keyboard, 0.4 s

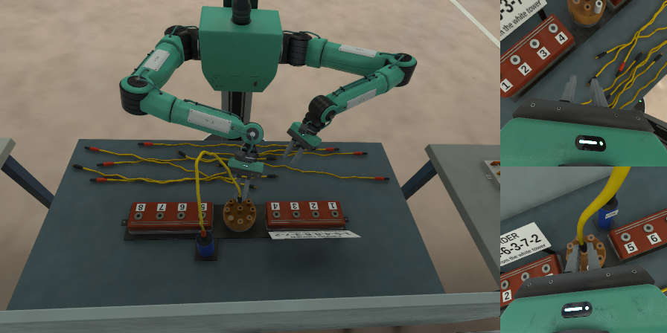R 22 775 430, -13 70 -70, -98 0 18, 14. L 201 771 597, -38 86 -33, -66 0 75, 28. Base. Camera 945, 6 81 58, 100 -7 0

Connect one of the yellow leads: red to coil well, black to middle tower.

R> d2 f5 s5 x14 L> d8 f1 w2
